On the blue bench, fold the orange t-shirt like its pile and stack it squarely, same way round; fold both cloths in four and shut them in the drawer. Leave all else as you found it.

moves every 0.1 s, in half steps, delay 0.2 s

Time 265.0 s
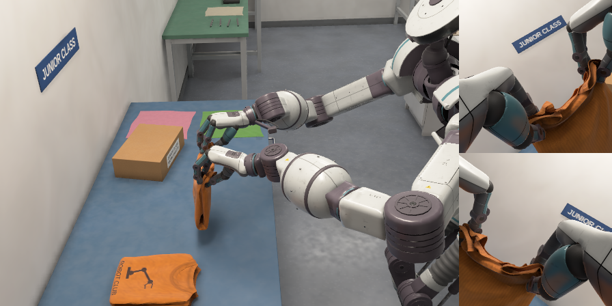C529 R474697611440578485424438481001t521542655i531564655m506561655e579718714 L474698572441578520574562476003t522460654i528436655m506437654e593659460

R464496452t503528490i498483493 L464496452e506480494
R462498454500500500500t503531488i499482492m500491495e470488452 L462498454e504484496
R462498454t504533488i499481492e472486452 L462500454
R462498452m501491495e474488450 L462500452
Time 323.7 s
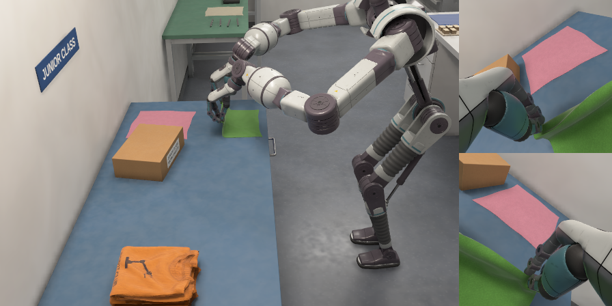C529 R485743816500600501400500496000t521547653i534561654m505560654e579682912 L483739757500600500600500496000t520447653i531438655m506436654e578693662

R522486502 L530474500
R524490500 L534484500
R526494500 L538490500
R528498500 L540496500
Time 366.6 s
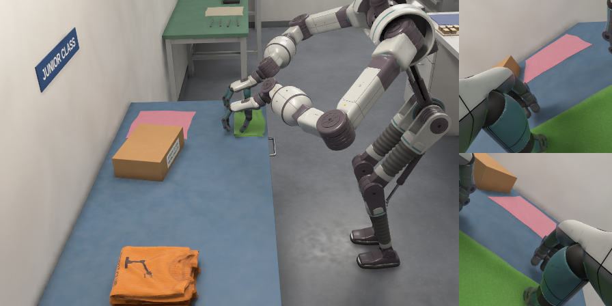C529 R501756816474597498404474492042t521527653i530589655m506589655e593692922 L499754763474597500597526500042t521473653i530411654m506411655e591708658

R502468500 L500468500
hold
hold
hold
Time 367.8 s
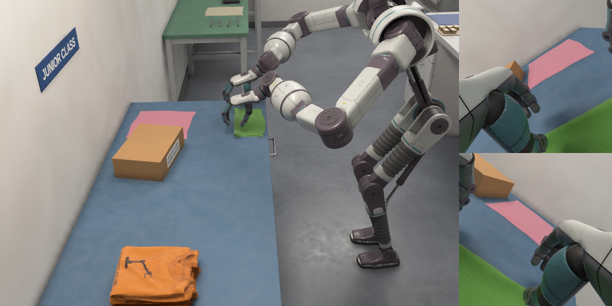C529 R501749816474597498404474492042t521527653i530589655m506589655e592691923 L499748763474597500597526500042t521473653i530411654m506411655e588706657

Re494522504 Le492524496
Re492522504 Le490526496
Re492524506 Le488528498
Re492528506 Le486530498
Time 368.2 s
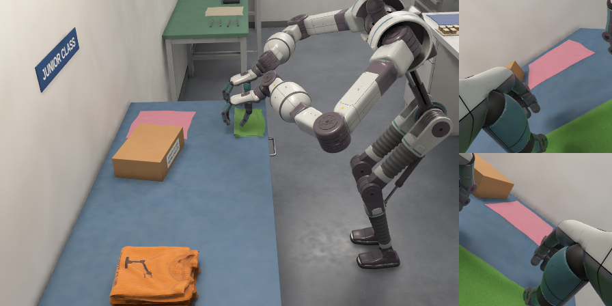C529 R501749816474597498404474492042t521527653i530589655m506589655e591694924 L499748763474597500597526500042t521473653i530411654m506411655e587710657

Re492528504 Le486528498
Re492526504 Le486528498
Re492526504 Le486528498
Re490528504 Le486530500
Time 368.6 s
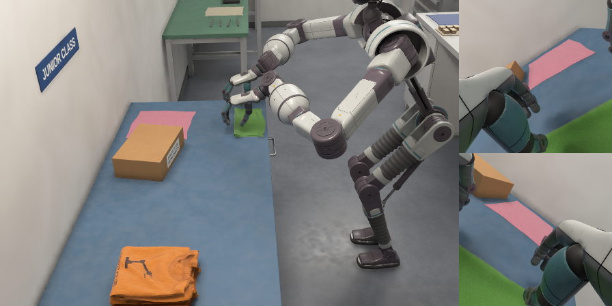C529 R501749816474597498404474492042t521527653i530589655m506589655e589699925 L499748763474597500597526500042t521473653i530411654m506411655e585716657

Re490528502 Le486530500
Re490526502 Le486528500
Re490526502 Le486528500
R500500500e490526502 Le484528500
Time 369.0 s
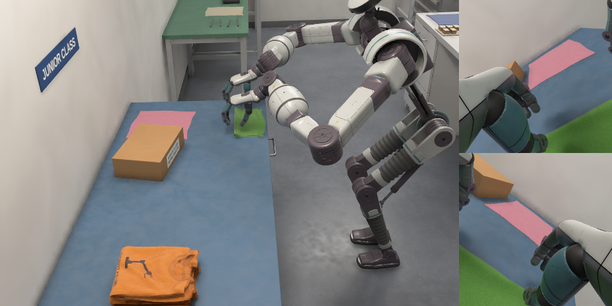C529 R501749816474597498404474492042t521527653i530589655m506589655e587707926 L500748763474597500597526500042t521473653i530411654m506411655e581724656

Re490524502 L500502500e486526502
R500500500e492520502 Le488522502
Re492518500 Le488518502
R500502500e492516500 L500502500e490516500
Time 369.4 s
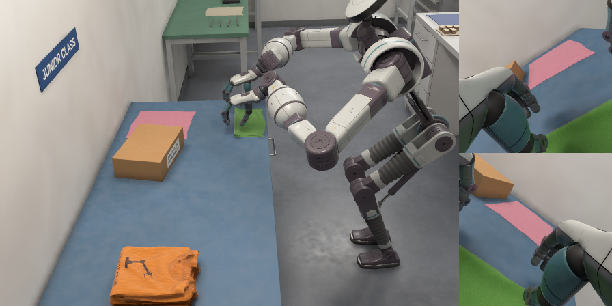C529 R501749816474597498404474492042t521527653i530589655m506589655e585712927 L499748763474597500597526500042t521473653i530411654m506411655e578729657

Re494514500 Le492514500
R500502500
R500502500e496506500 L500502500e496508500
hold
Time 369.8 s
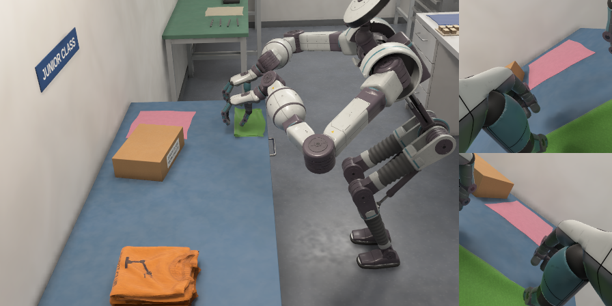C529 R501749816474597498404474492042t521527653i530589655m506589655e584714927 L499748763474597500597526500042t521473653i530411654m506411655e577731657

hold
hold
hold
R480496500500502498500t500499500i500501500m500501500 L478496502500502498500t500501500i500498500m500498500
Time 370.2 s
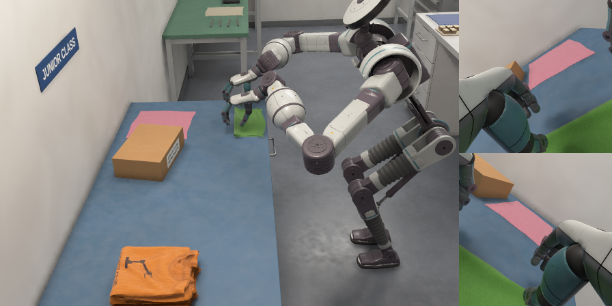C529 R501749816474597498404474492042t521527653i530589655m506589655e584715927 L499748763474597500597526500042t521473653i530411654m506411655e576732657

R456490502500504496500t500497500i500503500m500503500 L454490502t500503500i500496500m500496500
R428486505500504494500 L426486501500502494500m500497500
R410484507500506492500e464484468 L408486503500504492500e466478528
R400482507500506492500e458480460 L398482503500504492500e462474532
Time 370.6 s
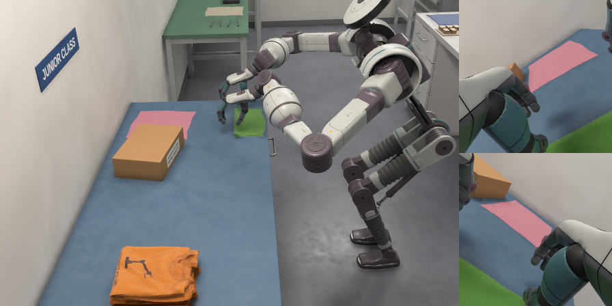C529 R495748816476597498403476493045t521525653i530591655m506591655e582714925 L493746764476597500597524499046t521475653i530409654m506409655e574732658

R400484505500506492500e456482458 L396484501500504494500e462478536
R400490505500506494500e458488454 L396490501500504494500e462482540
R400492507500508494500e458490452 L394494499500504494500e462482544
R400496507500508494500e458490448 L394496501500504494500e462482548
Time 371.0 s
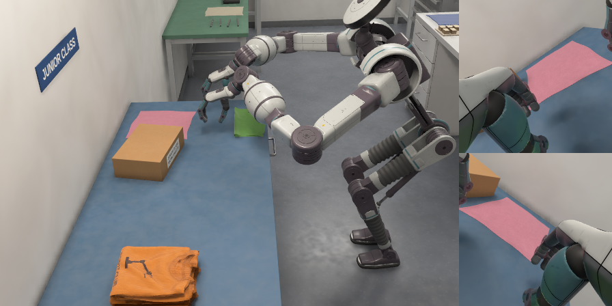C529 R472745818483599500401483498048t521524653i530592655m506592655e571710915 L470743764483599500598517496048t521476653i530407654m506408655e564726668

R400502507500508492500e458492444 L394500501500504494500e462482552
R402504507500506492500e460492440 L396504499500504494500e460480558
R402506509500506494500e459490438 L396508499500502494500e461478562
R402510509500508494500e459490432 L394510499500502494500e461476570
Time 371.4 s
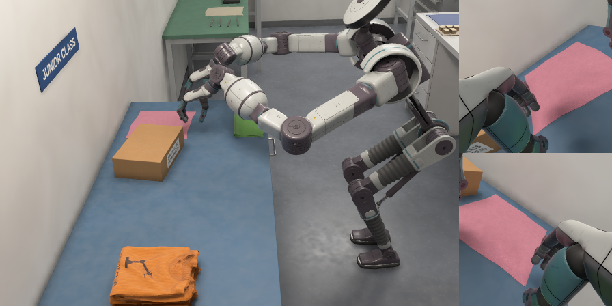C529 R451745820491600500400491503048t521524653i530592655m506592655e562708903 L448743765490599500599510493048t521476653i530407654m506408655e556721680

R402512507500508494500e459490424 L394512499500502494500e461474578
R404516505500506496500e461492420 L396518497500502494500e463472584
R408524507500504496500e463494418 L402526497500500496500e465472590
R420536507500502498500e471500424 L414534499
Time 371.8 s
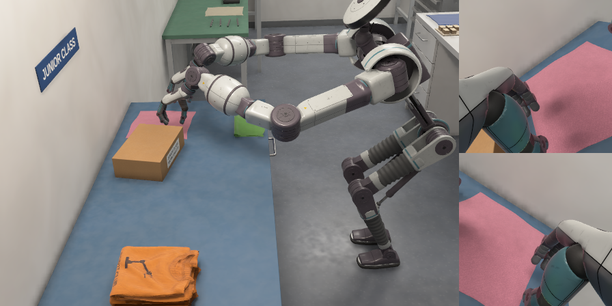C529 R433746821496600500400496507048t521524653i530592655m506592655e555706891 L429745765496600500600504491048t521476653i530407654m506408655e549717692

R434540505 L430540499498500502500
R454536502 L450536498498500502500
R470526502500502502500 L466526498
R484514502 L482512498
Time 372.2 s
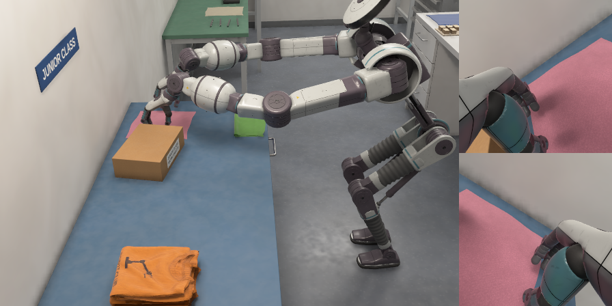C529 R418754823499600500400499509048t521524653i530592655m506592655e548705875 L412752765499600500600501491048t521476653i530407654m506408655e543711712

hold
L500500500
hold
L500502500
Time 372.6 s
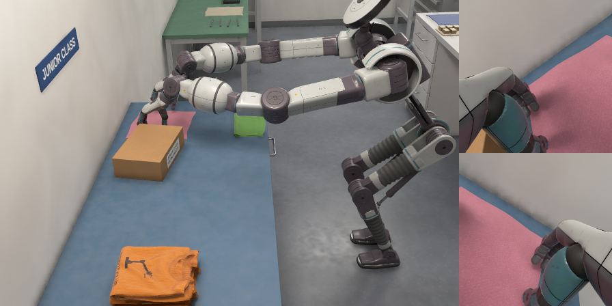C529 R415756823499600500400499509048t521524653i530592655m506592655e546706870 L409754764498600500600502491048t521476653i530407654m506408655e542710718

hold
hold
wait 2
R502504498 L500506500
R502508498 L500510502
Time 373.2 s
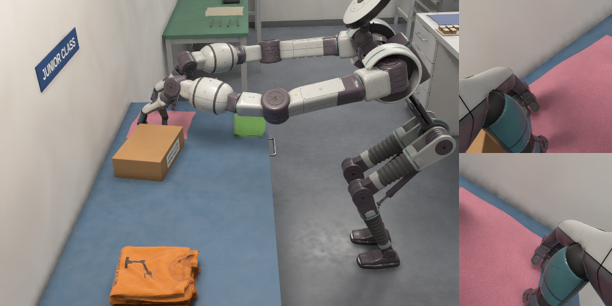C529 R415756823499600500400499509048t521524653i530592655m506592655e546706870 L409754764498600500600502491048t521476653i530407654m506408655e542710718

R502512498 L502512504
R502512500 L502510504
R502510498 L502510502
R502506500 L502508500
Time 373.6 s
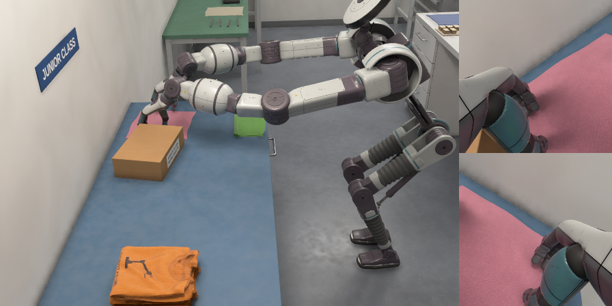C529 R415758823499600500400499509048t521524653i530592655m506592655e547707870 L409756765498600500600502491048t521476653i530407654m506408655e542711718

hold
R500502500 L500502500
hold
R500500500
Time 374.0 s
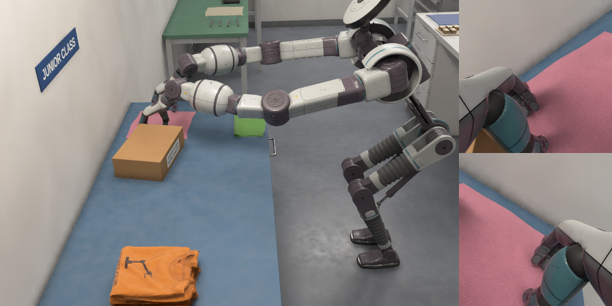C529 R416759822499600500400499509048t521524653i530592655m506592655e547708870 L409758765498600500600502491048t521476653i530407654m506408655e542712718

hold
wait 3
L502500500
hold
L500500500
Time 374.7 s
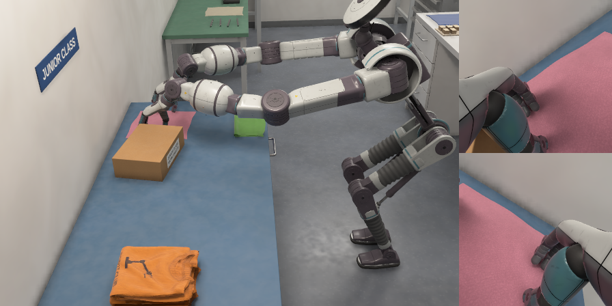C529 R416759822499600500400499509048t521524653i530592655m506592655e547708870 L409758765498600500600502491048t521476653i530407654m506408655e542712718

hold
R500504500 L500502500
R500510500 L500510500
R500512500 L500512500
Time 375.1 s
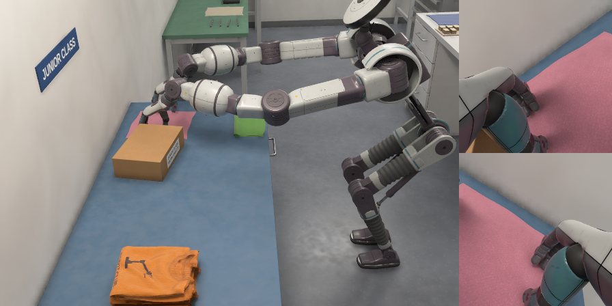C529 R416760822499600500400499509048t521524653i530592655m506592655e547708870 L409758765498600500600502491048t521476653i530407654m506408655e542712718

R500508500
hold
Rt500499500
Lt501501500
hold
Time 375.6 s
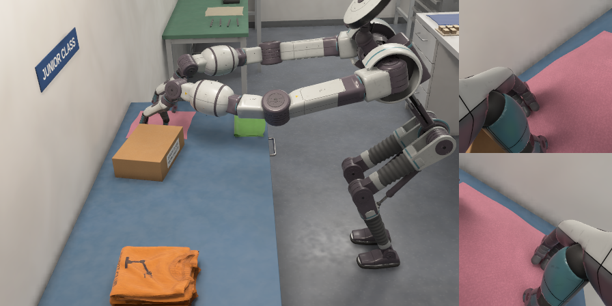C529 R416760822499600500400499509047t521524653i530592655m506592655e547709870 L410758765498600500600502491048t521476653i530407654m506408655e542713718

Rt500498500
R498510500502498502500 L498508500t501502501
R498514500502498504500 L498512500500500504500
R498516500500500504500 L500512500500500506500
hold
R498516500500500502500t501498501
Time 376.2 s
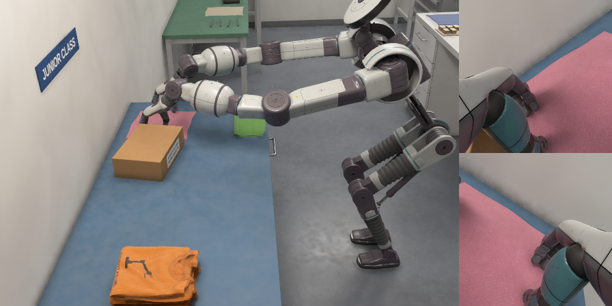C529 R416760822497600500400497509048t521524653i530592655m506592655e547709870 L409758765496600500599504491048t521476653i530407654m506408655e542713718

hold
Lt501503500
hold
hold
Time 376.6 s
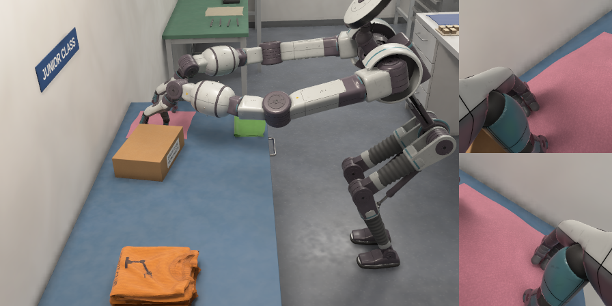C529 R416760822497600500400497509048t521524653i530592655m506592655e547709871 L410758765496600500599504491048t521476653i530407654m506408655e542714716

Rt500502500i500496500m500496500 Lt500497500i500502500m500504500
Rt500504500i500495500m500495500 Lt500496500i500504500m500505500
Ri500495500m500495500 Lm500505500
Rt501504500i500495500m500495500 L496514500t501496500i500504500m500505500
Rt501504500i500495500m500495500 Lt501496500i500504500m500505500
Rt501505500i500495500m500495500 Li500504500m500505500
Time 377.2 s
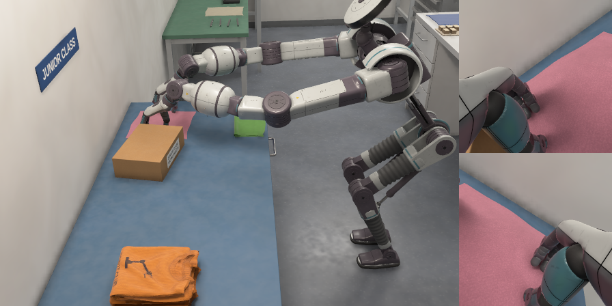C529 R416760822497600500400497509041t521526653i530587655m506587655e547709871 L410758765496600500599504491042t521474653i530411654m506413655e543714716

Ri500494500m500495500 Lt500495500i500504500m500505500
Rt501505500i500495500m500495500 Li500504500m500505500
Rt501505500i500494500m500495500 Lt500495500i500504500m500505500
Rt500505500i500494500m500495500 Lt501494500i500504500m500506500
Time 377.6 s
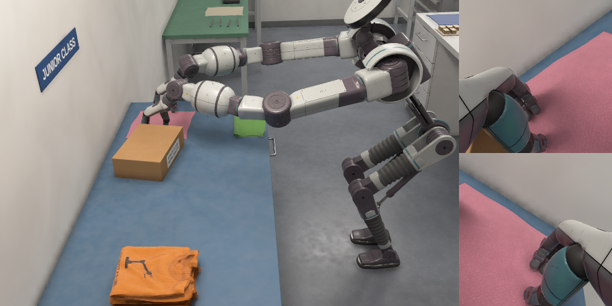C529 R416760822497600500400497509032t521528653i530580655m506581655e547709871 L410758765496600500599504491035t521472653i530416654m506419655e543714716

Rt500505500i500494500m500495500 Li500504500m500506500
Rt500506500i500494500m500495500 Lt501494500i500504501m500506500
Rt501506500i500494500m500495500 Lt500494500i500504501m500506500
Rt501506500i500494500m500495500 Lt500494500i500505500m500506500
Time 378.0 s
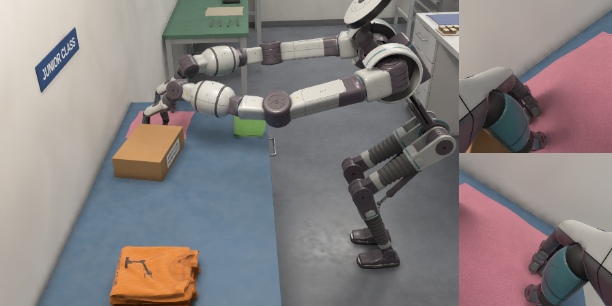C529 R416760822497600500400497509022t521532653i530573655m506575655e547709871 L410758765496600500599504491025t521469653i530421654m506426655e543714716

Rt501506500i500494500m500494500 Lt500493500i500507500m500506500
Rt500506500i500493500m500494500 Lt500493500i500507500m500506500
Rt500506500i500493499m500494500 Lt501492500i500506500m500506500
Rt500506500m500494500 Lt501492499i500507499m500505499
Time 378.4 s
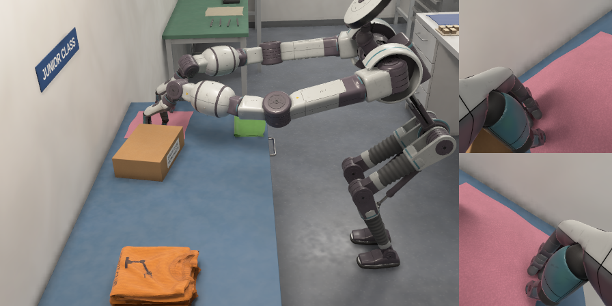C529 R416760822497600500400497509009t521538653i530566655m506568655e547709871 L410758765496600500599504491014t521464654i530427655m506433655e543714716

Rt500506500m500495500 Lt500492499i500507499
Rt500506500 Lt500492499i500506499
Rt500507500 Li500505500m500501500
Rt501507500 Lt500495500
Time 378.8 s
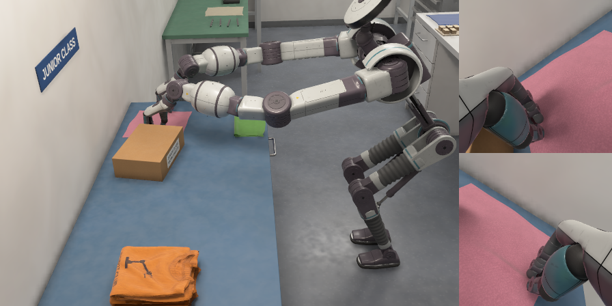C529 R416760822497600500400497509000t521544654i530561654m506562655e547709871 L410758765496600500599504491000t521456653i530435655m506439654e543714716

Rt501508500 L496514500500500500500t500494500i500503500
Rt501509499
Rt501509497i500495498m500498499 Lt500493499
Rt502518493i499488495m501495497 Lt501495499i500502499
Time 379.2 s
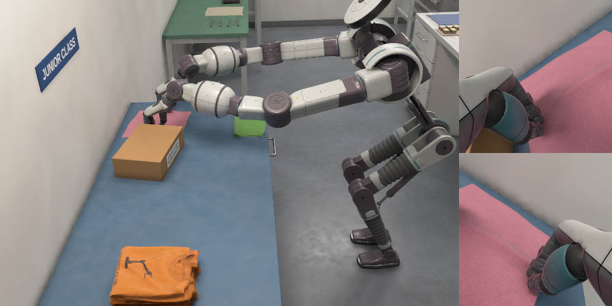C529 R416760822496600500400496509000t521549655i530563655m506561655e547709871 L410758765495600500599505491000t521453654i530438655m506440654e543714716

Rt503526489i498481492m501492495 Lt501489497i500506498m500502499
Rt504528488i498480491m501492495 Lt502480493i499511495m500505497
Ri498481492 Lt504471489i499516493m501508496
Lt504471488i499518492m501508496
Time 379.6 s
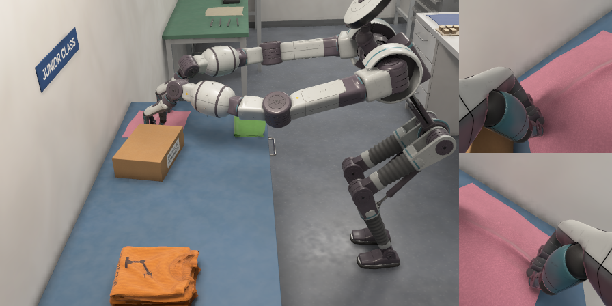C529 R416760822496600500400496509000t520552653i531562655m506559654e547709871 L410758765496600500599504491000t521453654i530440654m506440654e543714716

Rt504526489
hold
hold
hold
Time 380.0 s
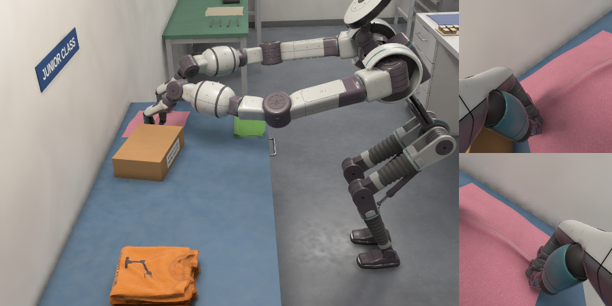C529 R416760822496600500400496509000t520552653i532561655m506559654e547709871 L410758766495600500599505491000t519450653i527438655m506441654e543714716

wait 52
R496510502 L496508496
R498504502 L496502496
R498494502 L498492498
R500484502 L500482500
R502474500500500502500 L502472500
R504470500 L504470500500500502500
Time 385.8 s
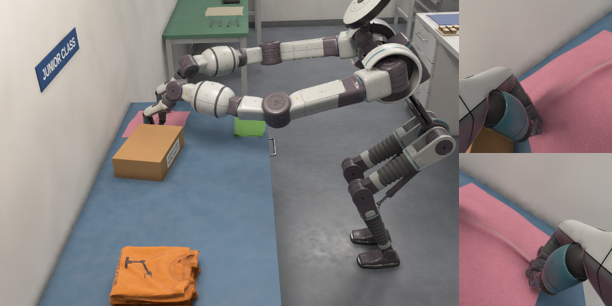C529 R415760822497600500400497509000t520552653i532561654m506559654e547709872 L409757765496600500599504491000t519450653i526438655m506441654e542713715

R504472500e498482508 L504472502
R502476500t501500500i498501500m500505501 L502478500t502500500i504498500m499494501
R500480500i498503500 L502480500i504497500
R500480500500500500500 L502480500t501501499i504497500m499494501
